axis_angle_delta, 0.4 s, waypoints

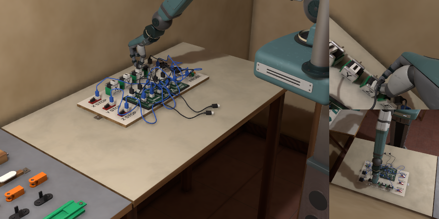R 767 121 88, 3 -1 -100, 99 17 3, 3, tips 16 33 125, 16 58 127, 7 45 63. Base. Camera -654 1175 867, 67 -56 -49, -65 -76 -1

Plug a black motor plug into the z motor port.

position: -0.1 -0.2 -1.2; rotation: -0.74 -0.24 0.62 1.1; gripper: 0.0; thumb: 0.6 4.4 -2.4; index: 1.0 -4.4 -2.8; middle: 0.0 0.0 0.0
base: 0.0 0.0 0.0
